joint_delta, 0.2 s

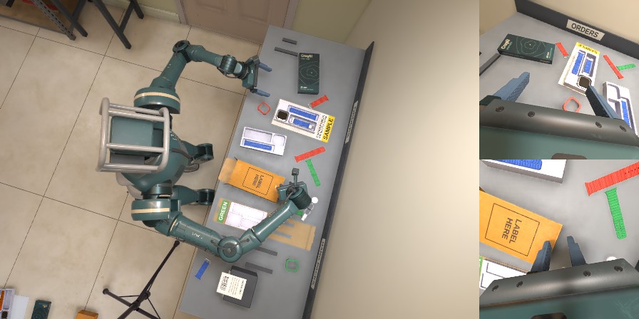R joints 99 29 -93 65 -67 86 -64, 569 -135 90, -5 31 -95, 98 18 0, 32. L joints 32 65 -12 124 -125 72 30, 515 322 144, 82 -12 -57, -14 -99 0, 110. Torso joints 301. Base. Camera 362 -224 1243, 1 18 -98, 100 -5 0

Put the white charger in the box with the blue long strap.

R487537507492496469545500 L498500500500499499500500 B500500500
